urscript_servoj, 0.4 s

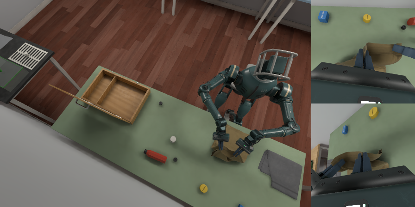R joints 98 31 -88 76 -98 48 53, 681 -88 965, 65 42 -63, 13 -88 -45, 4. L joints 97 17 -86 73 62 -62 -137, 677 23 963, 71 -21 -67, -32 -95 -5, 4. Torso joints 244. Base. Camera 1057 -434 2235, -36 -19 -91, -44 90 -1
servoj([1.7050, 0.5485, -1.5370, 1.3349, -1.7155, 0.8360, 0.9230]) # right
rq_move(247) # right
servoj([1.6996, 0.3025, -1.4968, 1.2772, 1.0870, -1.0895, -2.3970]) # left
rq_move(246) # left
set_torso([0.244])
set_base([0.000, 0.000, 0.0000])

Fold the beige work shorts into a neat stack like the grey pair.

servoj([1.7146, 0.6658, -1.5561, 1.5987, -1.8651, 0.8325, 1.1295]) # right
rq_move(255) # right
servoj([1.7026, 0.3975, -1.5067, 1.5354, 0.9988, -1.1535, -2.2320]) # left
rq_move(255) # left
